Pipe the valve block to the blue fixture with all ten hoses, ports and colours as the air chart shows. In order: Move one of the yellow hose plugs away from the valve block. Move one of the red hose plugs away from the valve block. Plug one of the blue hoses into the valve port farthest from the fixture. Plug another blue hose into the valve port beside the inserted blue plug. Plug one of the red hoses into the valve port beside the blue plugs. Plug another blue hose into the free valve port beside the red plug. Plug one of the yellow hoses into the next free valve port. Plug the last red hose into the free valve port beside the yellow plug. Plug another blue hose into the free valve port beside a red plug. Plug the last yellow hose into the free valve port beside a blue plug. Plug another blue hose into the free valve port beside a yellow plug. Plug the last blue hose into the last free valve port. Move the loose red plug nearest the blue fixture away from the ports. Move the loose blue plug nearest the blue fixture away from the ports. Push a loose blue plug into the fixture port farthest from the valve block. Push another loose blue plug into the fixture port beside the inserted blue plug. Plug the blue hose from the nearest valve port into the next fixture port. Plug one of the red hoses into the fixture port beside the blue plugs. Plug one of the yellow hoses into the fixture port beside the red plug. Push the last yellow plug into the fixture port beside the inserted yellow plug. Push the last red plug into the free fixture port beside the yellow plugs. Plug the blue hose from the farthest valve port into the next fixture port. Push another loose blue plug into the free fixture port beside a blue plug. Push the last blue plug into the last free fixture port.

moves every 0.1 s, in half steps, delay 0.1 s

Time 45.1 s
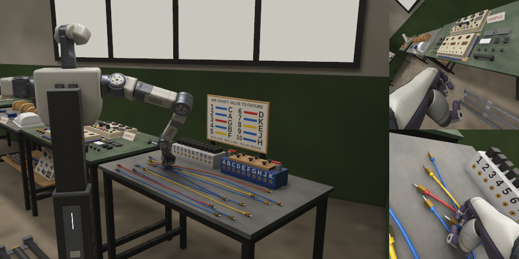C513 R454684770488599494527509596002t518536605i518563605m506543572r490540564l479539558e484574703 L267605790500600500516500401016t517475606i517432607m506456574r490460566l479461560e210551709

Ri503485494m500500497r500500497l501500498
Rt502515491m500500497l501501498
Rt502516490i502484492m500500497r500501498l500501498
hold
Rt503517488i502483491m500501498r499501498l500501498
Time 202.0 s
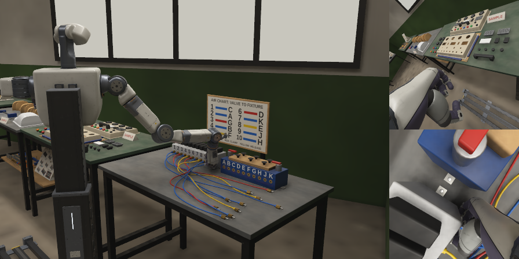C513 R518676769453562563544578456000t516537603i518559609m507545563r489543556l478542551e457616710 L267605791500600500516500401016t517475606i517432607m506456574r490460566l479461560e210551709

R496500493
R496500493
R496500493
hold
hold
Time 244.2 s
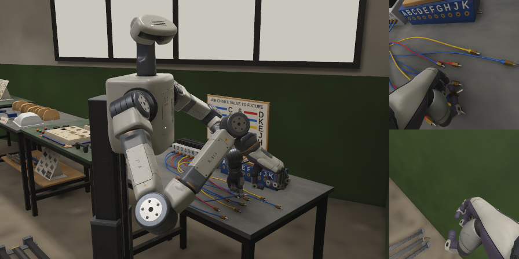C513 R554605493500600500598500481016t517525606i517569608m506544574r490541566l478540560e475609464 L555670633516593467500466406003t518465606i518440606m506454562r490456555l478458550e518587693

L561502592487448501500t501488493i502511493e475474530
L561504592487450501500t501489494i502510494e477484523
L560504590487450501500t502486492i503513492e481488517
L558502587488450499500t501488494i502511494e487492511
L554502580488454499500t502486492i503513492e494492507
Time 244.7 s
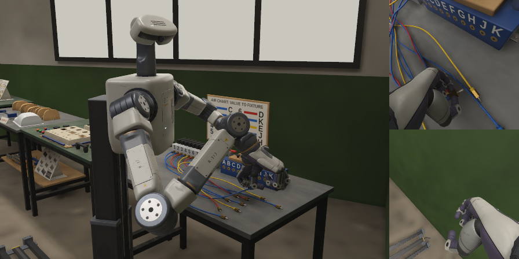C513 R554605493500600500598500481016t517525606i517569608m506544574r490541566l478540560e475609464 L572671657532589467543456421003t518465605i520440606m506454563r490456556l478458550e512581700

L547502569490462499500t502483490i502516490
L537500554492470500500
L525500536496478501500i496514491
L513500518498488499500t504483491i501516490
Lt503487494i502512493m500500499r500500499
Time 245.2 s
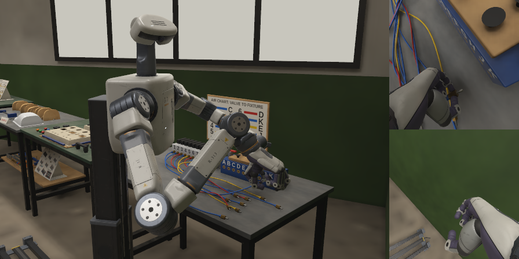C513 R554605493500600500598500481016t517525606i517569608m506544574r490541566l478540560e475609464 L582671672541587471563450440002t517464605i518440606m506454563r490456556l478458550e512580700

Lt503491496i502510495
hold
hold
hold
Lt501488495i501512494m500500501
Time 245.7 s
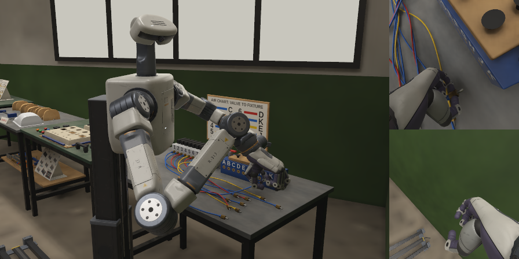C513 R554605493500600500598500481016t517525606i517569608m506544574r490541566l478540560e475609464 L582671672542586471563450441003t518465606i519440607m506454562r490457555l478458550e512580700

hold
L507504506
L519514520
L531522530
L536522533500502500500
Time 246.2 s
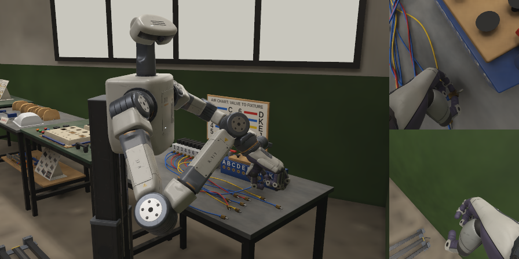C513 R554605493500600500598500481016t517525606i517569608m506544574r490541566l478540560e475609464 L585673675542586471563450441003t518465606i518440607m506454563r490457555l478458550e513581699

L534516533502506499500
L530506527505510495500
L522500519506510493500
hold
hold
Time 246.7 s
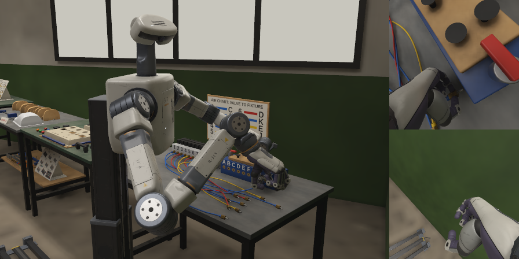C513 R554605493500600500598500481016t517525606i517569608m506544574r490541566l478540560e475609464 L593676682542586471558450435003t518465606i518440607m506454563r490457555l478458550e516584696

hold
hold
hold
hold
hold
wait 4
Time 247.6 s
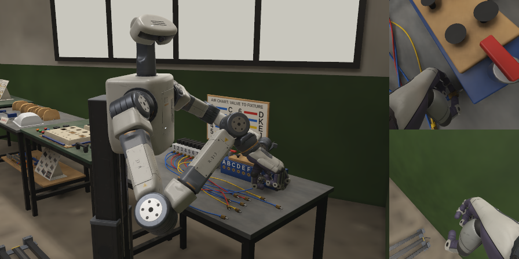C513 R554605493500600500598500481016t517525606i517569608m506544574r490541566l478540560e475609464 L593676682543586471557450435003t518465606i518440607m506454563r490457555l478458550e516584696

hold
hold
L501500502498494501500
L505500505497490503500
L506500508497492503500
L506500508
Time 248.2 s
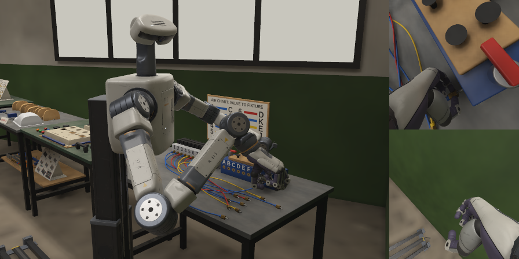C513 R554605493500600500598500481016t517525606i517569608m506544574r490541566l478540560e475609464 L593676683543586472560450438003t518465606i518440607m506454563r490457555l478458550e517584695

L509500507t503488495i503512492r500500501
L509500507
L510500507499498502500
L512498508499496502500t502487493i500514491
Lt503484491i500516489
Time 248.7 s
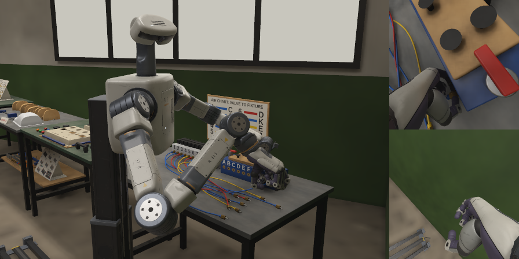C513 R554605493500600500598500481016t517525606i517569608m506544574r490541566l478540560e475609464 L594676685542586472562450440002t518465607i522441607m506454563r490457556l478458550e518585694

L509498505t504481489i501518487
Lt504479488i503520486
Lt504476485i505522484
L503500505t505474483i506523482
L503500505497500497500
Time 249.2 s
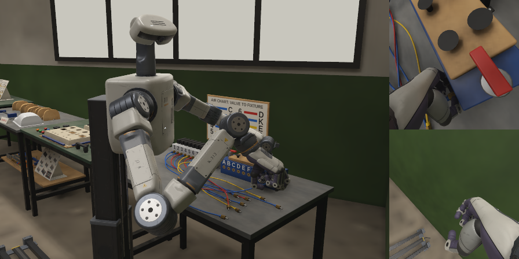C513 R554605492500600500598500481016t517525606i517569608m506544574r490541566l478540560e475609464 L596676685542586472563450440002t518464606i518440607m506454563r490457556l478458550e519585693

L506502510483498485500t505475484
L509502513466496472500
L510500517455494467500
L510500517460494472500
L513500514502492509500
